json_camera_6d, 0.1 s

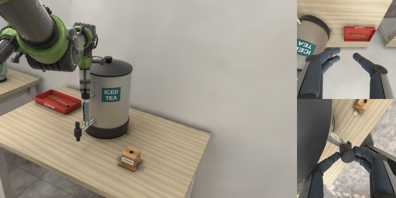R -263 -42 1012, -5 96 26, 26 27 -93, 28, tips 0 -23 144, 12 24 147, -12 21 146. L -482 -149 1100, 17 54 82, -85 -34 40, 31, tips 0 25 145, 12 -24 146, -12 -24 147. Base. Camera 724, 10 -89 -46
{"right": {"position": [-0.263, -0.042, 1.012], "rotation": [0.964, -0.025, 0.266, 0.263, 0.266, -0.927], "gripper": 0.028, "thumb": [0.000, -0.023, 0.144], "index": [0.012, 0.024, 0.147], "middle": [-0.012, 0.021, 0.146]}, "left": {"position": [-0.482, -0.149, 1.100], "rotation": [-0.500, 0.765, -0.405, -0.850, -0.343, 0.400], "gripper": 0.031, "thumb": [0.000, 0.025, 0.145], "index": [0.012, -0.024, 0.146], "middle": [-0.012, -0.024, 0.147]}, "base": [0.000, 0.000, 0.000]}

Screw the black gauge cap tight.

{"right": {"position": [-0.261, -0.042, 1.013], "rotation": [0.963, -0.030, 0.268, 0.266, 0.270, -0.926], "gripper": 0.033, "thumb": [0.000, -0.026, 0.144], "index": [0.012, 0.027, 0.147], "middle": [-0.012, 0.024, 0.146]}, "left": {"position": [-0.482, -0.149, 1.100], "rotation": [-0.500, 0.765, -0.406, -0.850, -0.343, 0.400], "gripper": 0.031, "thumb": [0.000, 0.025, 0.145], "index": [0.012, -0.024, 0.146], "middle": [-0.012, -0.023, 0.147]}, "base": [0.000, 0.000, 0.000]}
